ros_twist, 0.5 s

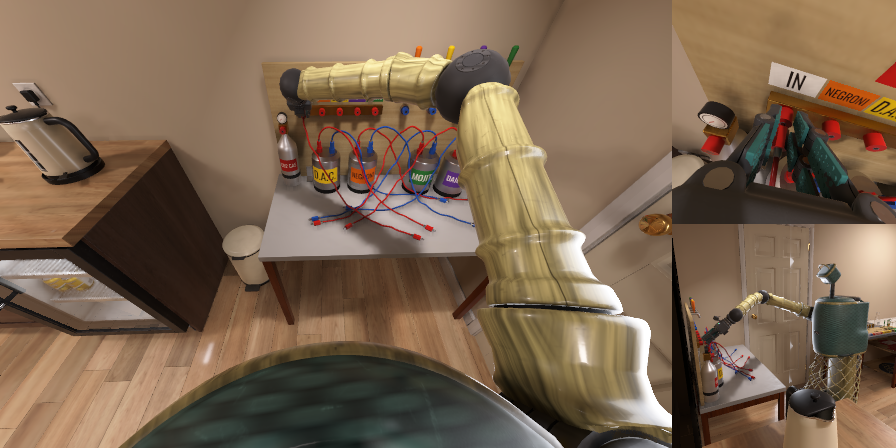R 1084 10 356, 82 -7 -57, -9 -100 -1, 19. Base. Camera 129 -10 686, 69 -8 -72, -12 -99 0

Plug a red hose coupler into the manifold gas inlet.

twist: {linear: {x: 0.035, y: -0.010, z: -0.007}, angular: {x: 0.00, y: 0.00, z: -0.02}}
gripper: {position: 0.000}
cmd_vel: {linear: {x: 0.000, y: 0.000}, angular: {z: 0.000}}
